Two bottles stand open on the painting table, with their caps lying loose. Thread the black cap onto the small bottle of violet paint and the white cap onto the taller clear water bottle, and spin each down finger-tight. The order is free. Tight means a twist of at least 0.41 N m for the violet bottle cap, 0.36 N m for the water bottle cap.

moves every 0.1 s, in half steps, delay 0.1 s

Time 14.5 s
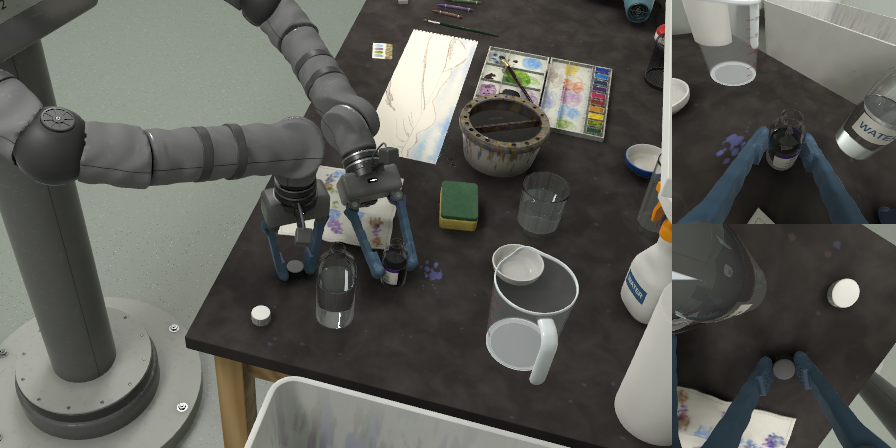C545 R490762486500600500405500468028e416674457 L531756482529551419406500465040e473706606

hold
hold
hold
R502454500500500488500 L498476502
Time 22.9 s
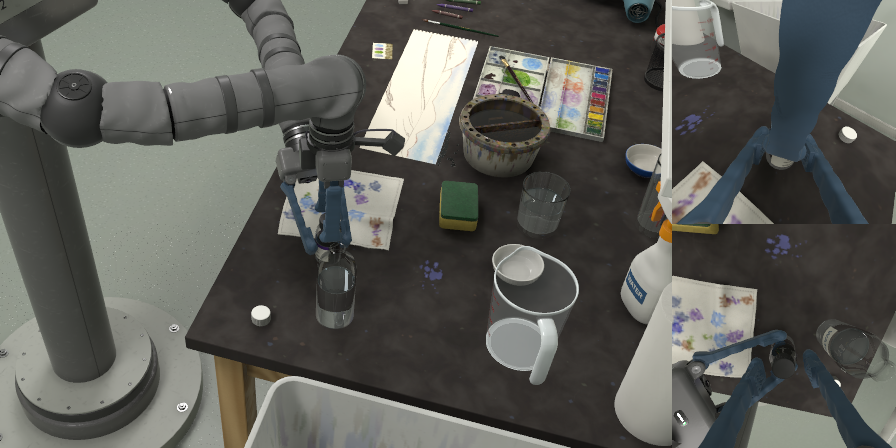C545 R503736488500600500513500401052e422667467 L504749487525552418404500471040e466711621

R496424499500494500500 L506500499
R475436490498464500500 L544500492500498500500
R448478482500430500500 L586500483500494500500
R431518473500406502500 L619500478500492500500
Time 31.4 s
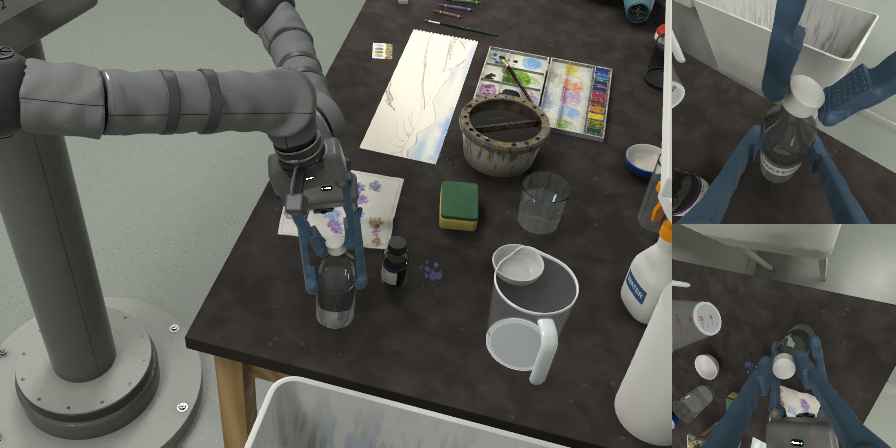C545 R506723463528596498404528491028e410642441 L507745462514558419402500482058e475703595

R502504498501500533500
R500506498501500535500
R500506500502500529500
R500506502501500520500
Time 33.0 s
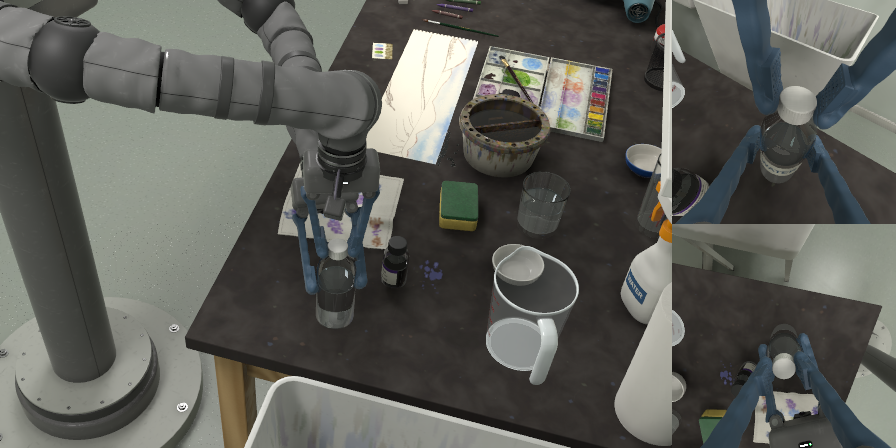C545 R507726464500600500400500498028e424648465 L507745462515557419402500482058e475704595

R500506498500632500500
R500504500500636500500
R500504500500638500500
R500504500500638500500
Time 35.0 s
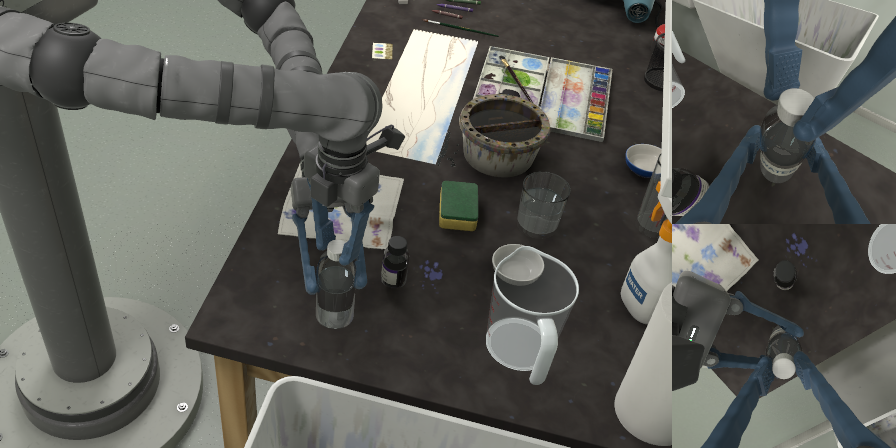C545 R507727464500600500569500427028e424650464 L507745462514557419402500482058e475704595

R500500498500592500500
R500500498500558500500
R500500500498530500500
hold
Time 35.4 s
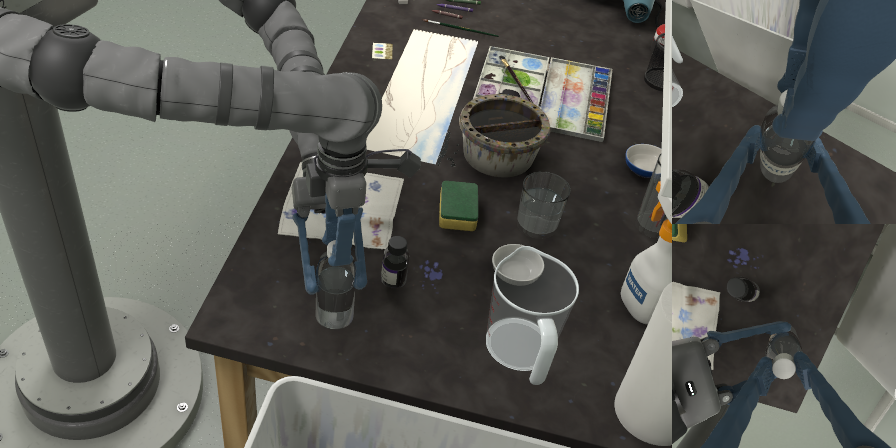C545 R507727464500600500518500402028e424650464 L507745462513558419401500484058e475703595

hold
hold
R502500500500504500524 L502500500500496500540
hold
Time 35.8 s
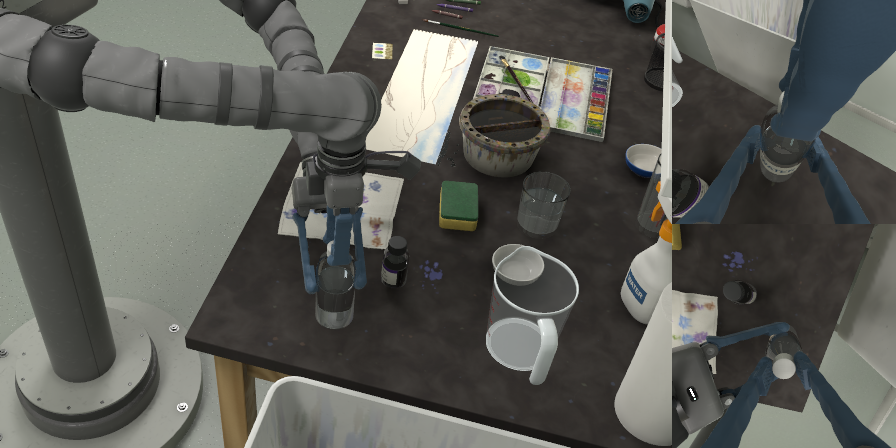C545 R507727464500600500515500401028e424650464 L507745462513557419401500484058e475703595

hold
hold
hold
R500500500
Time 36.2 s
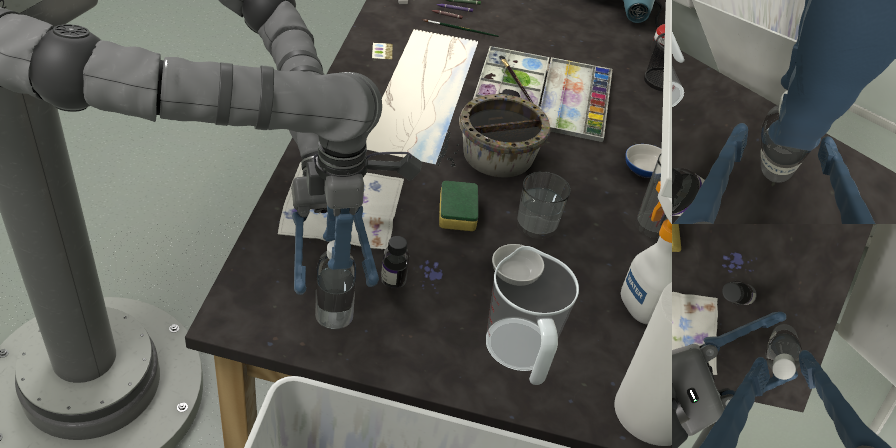C545 R507727464500600500513500401052e424650464 L507745462514558419401500483098e475703595

R500492500
R500458500
R498424498500498498540 L499498504
R493428495502484490540 L494482525
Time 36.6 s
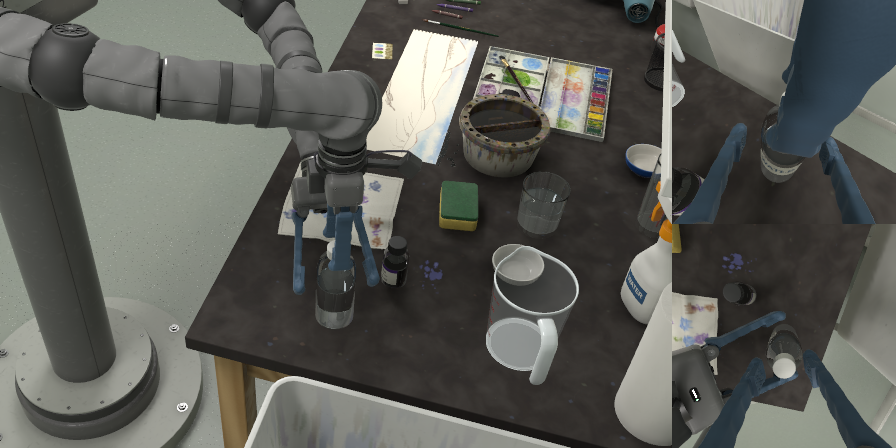C545 R507723464500600500513500401052e423647463 L507745462514557419402500482098e475704595

R483458493505468481540 L490464551
R477486494506454471540e424494373 L487446573
R471492494505444464516 L485438585
R469488491502438458500 L485436585500502500500e518464592
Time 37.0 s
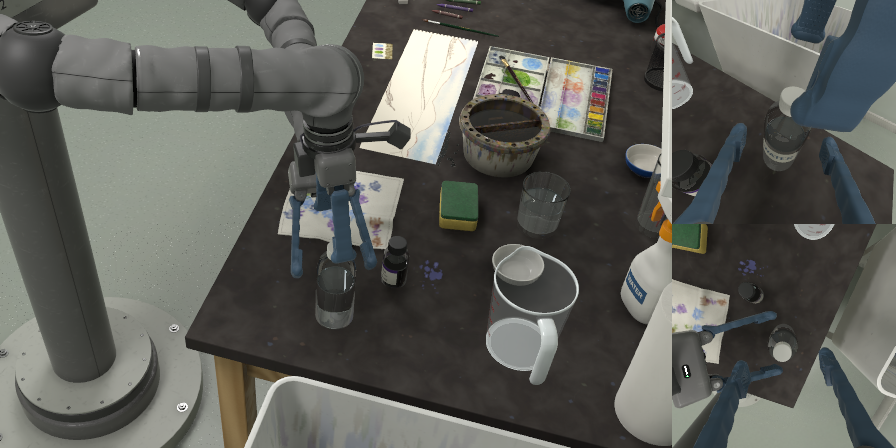C545 R505716463510600502527499404092e416642450 L506740469515557419402500482098e476702603

R465480491497436455500 L487442571500506500500
R463474490495436453500 L490446553500512500500
R461468490491438452500 L490454539500514500500
R457464489487440452500 L493456533500514500500
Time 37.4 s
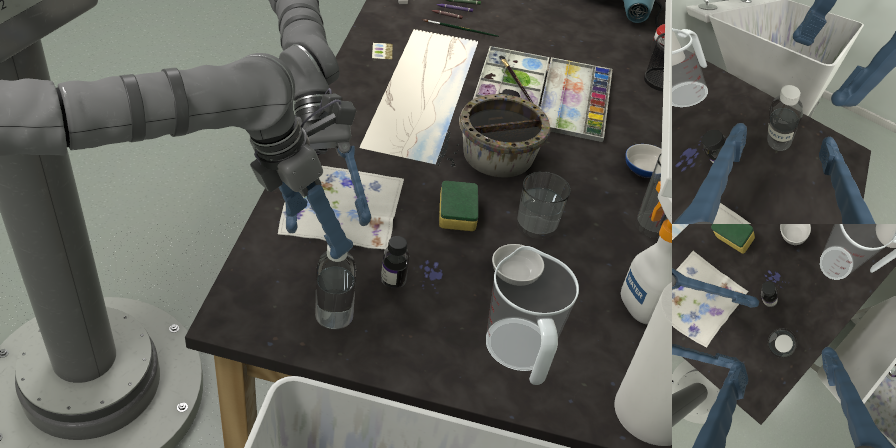C545 R499713461533594508559486421100e399644429 L503730482513557419401500484098e479696616

R455458489483442451500 L494458529500514500500
R453452487480444448500 L494456529500514502500
R449450486476446448500 L494458529500514502500
R453452487477454454500 L494462525500512500500
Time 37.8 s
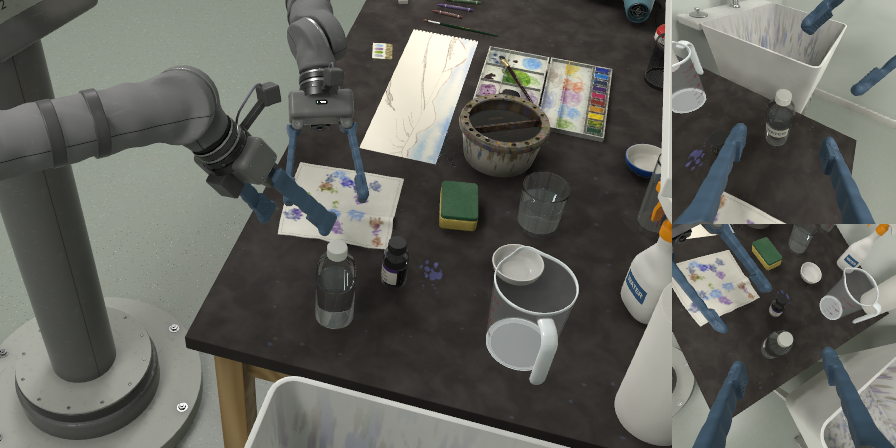C545 R492706459555582516575460448100e379648416 L502722487507557418400500492098e481691622

R469468493484470469500 L496476516
R486486496
hold
L500500500
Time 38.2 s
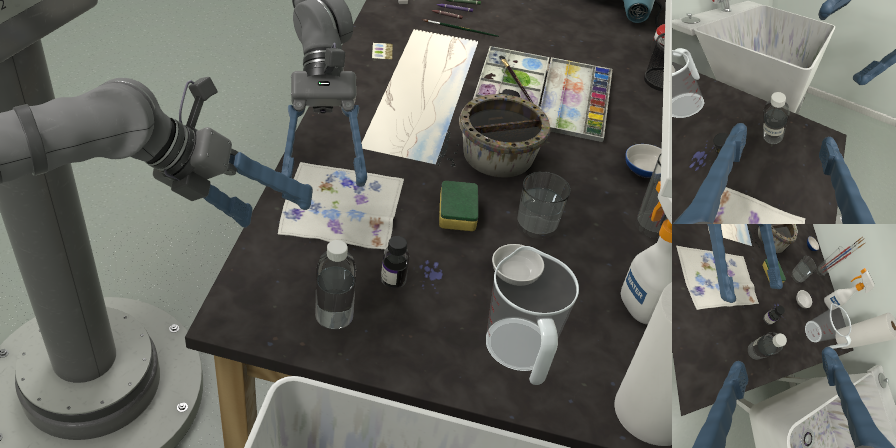C545 R485699457568571520573439469100e365650411 L501717491502557418400500497098e482687625

R500500500
hold
hold
hold
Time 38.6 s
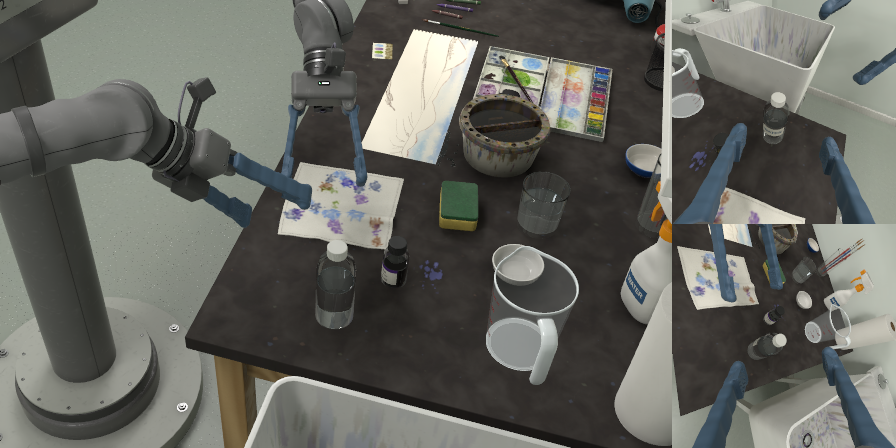C545 R485699457568570521573439469100e364650411 L501717491502557418400500497098e482687625

hold
hold
hold
hold
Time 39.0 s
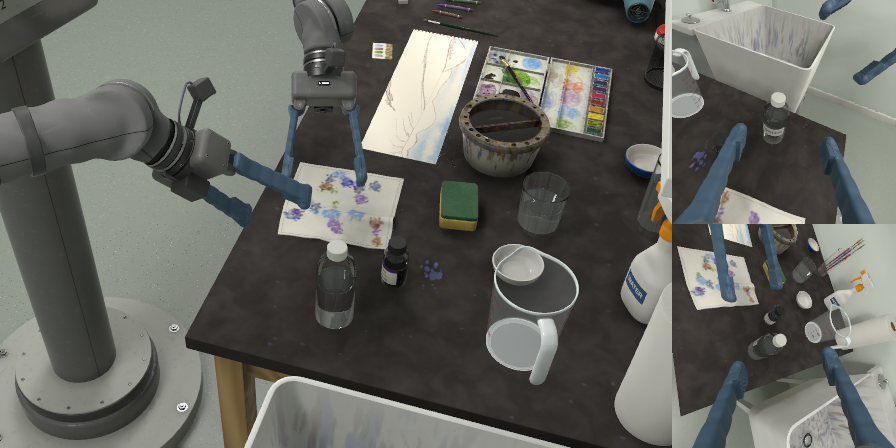C545 R485699457568571521573439469100e364650411 L501717491502557418400500497098e482687625

done
